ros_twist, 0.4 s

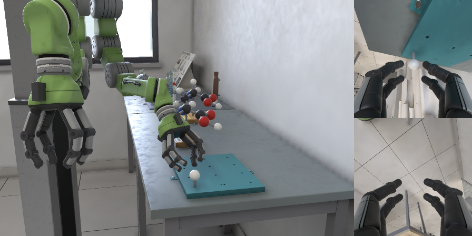R 203 -651 213, 7 -24 -97, 95 -27 14, 46, tips 18 -31 146, 18 31 147, -18 31 147, -18 -31 147. L 428 -298 69, 43 -54 -72, 79 62 0, 38, tips 18 27 146, 18 -27 147, -18 -27 146, -18 27 147. Base. Camera 448 -1223 444, -6 97 -26, 100 6 0

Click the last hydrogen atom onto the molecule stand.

right_twist: {linear: {x: 0.000, y: 0.000, z: 0.000}, angular: {x: 0.00, y: 0.00, z: 0.00}}
right_gripper: {position: 0.046}
right_thumb: {thumb_x: 0.000, thumb_y: 0.000, thumb_z: 0.000}
right_index: {index_x: 0.000, index_y: 0.000, index_z: 0.000}
right_middle: {middle_x: 0.000, middle_y: 0.000, middle_z: 0.000}
right_ring: {ring_x: 0.000, ring_y: 0.000, ring_z: 0.000}
left_twist: {linear: {x: 0.004, y: -0.006, z: -0.010}, angular: {x: 0.01, y: 0.00, z: -0.01}}
left_gripper: {position: 0.039}
left_thumb: {thumb_x: 0.000, thumb_y: 0.000, thumb_z: 0.000}
left_index: {index_x: 0.000, index_y: 0.000, index_z: 0.000}
left_middle: {middle_x: 0.000, middle_y: 0.000, middle_z: 0.000}
left_ring: {ring_x: 0.000, ring_y: 0.000, ring_z: 0.000}
cmd_vel: {linear: {x: 0.000, y: 0.000}, angular: {z: 0.000}}
